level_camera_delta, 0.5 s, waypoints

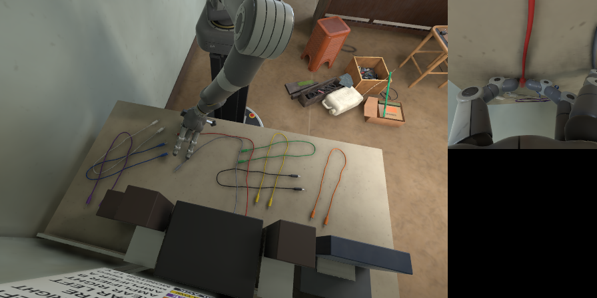R -200 855 492, -57 81 -13, 5 -12 -99, 13, tips 0 -20 156, 30 125 157, 0 16 160, -30 125 157. Base. Camera 863, 0 90 43, 100 0 0

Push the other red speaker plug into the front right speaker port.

R502503498499500500487t500504501i500500500m500491500r500500500 B500500500
